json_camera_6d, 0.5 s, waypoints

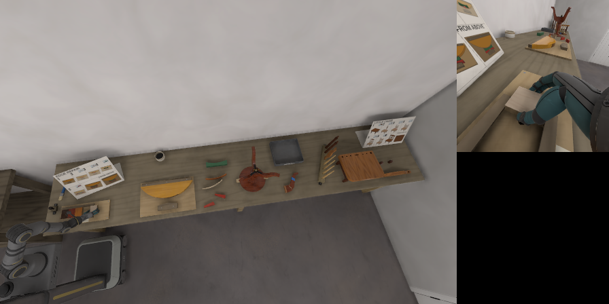R -1079 466 1663, -9 -23 97, 99 -13 6, 47, tips 13 8 104, 18 67 105, 4 68 105. Base. Camera 2521, 1 -39 -92
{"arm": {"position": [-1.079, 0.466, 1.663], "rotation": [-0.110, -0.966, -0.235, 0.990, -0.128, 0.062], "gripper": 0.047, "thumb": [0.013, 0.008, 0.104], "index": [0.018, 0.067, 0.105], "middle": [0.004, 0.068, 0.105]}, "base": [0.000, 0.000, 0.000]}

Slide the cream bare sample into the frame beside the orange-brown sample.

{"arm": {"position": [-1.110, 0.470, 1.661], "rotation": [-0.109, -0.966, -0.234, 0.990, -0.127, 0.065], "gripper": 0.032, "thumb": [0.014, 0.026, 0.102], "index": [0.018, 0.056, 0.104], "middle": [0.004, 0.062, 0.104]}, "base": [0.000, 0.000, 0.000]}
